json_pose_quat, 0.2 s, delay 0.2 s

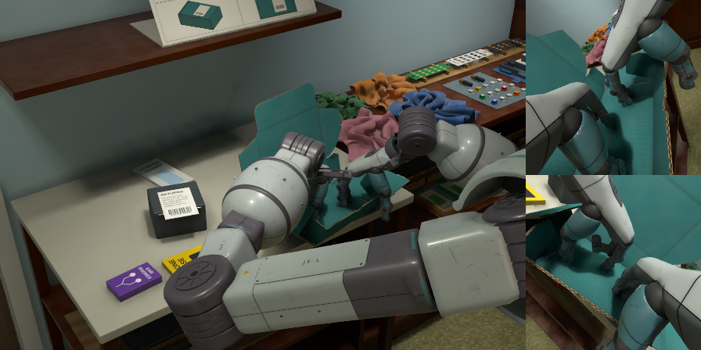R 663 -68 826, -7 -1 -100, 97 24 -7, 92, tips 21 3 153, 30 116 155, 6 115 154. L 716 40 823, 1 0 -100, -67 74 -1, 41, tips 20 -15 153, 21 -97 155, 8 -54 93. Base. Camera -287 881 1732, 70 -48 -52, -57 -82 -2
{"right": {"position": [0.663, -0.068, 0.826], "rotation": [0.022, -0.617, -0.786, 0.025], "gripper": 0.092, "thumb": [0.021, 0.003, 0.153], "index": [0.030, 0.116, 0.155], "middle": [0.006, 0.115, 0.154]}, "left": {"position": [0.716, 0.040, 0.823], "rotation": [0.006, -0.360, 0.933, -0.002], "gripper": 0.041, "thumb": [0.020, -0.015, 0.153], "index": [0.021, -0.097, 0.155], "middle": [0.008, -0.054, 0.093]}, "base": [0.000, 0.000, 0.000]}

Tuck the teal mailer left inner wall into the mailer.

{"right": {"position": [0.644, -0.068, 0.815], "rotation": [0.036, -0.640, -0.766, 0.043], "thumb": [0.021, 0.001, 0.153], "index": [0.030, 0.113, 0.155], "middle": [0.006, 0.114, 0.155]}, "left": {"position": [0.706, 0.038, 0.813], "rotation": [0.002, -0.331, 0.943, -0.005], "gripper": 0.020, "thumb": [0.023, -0.023, 0.154], "index": [0.023, -0.090, 0.154], "middle": [0.008, -0.055, 0.093]}}
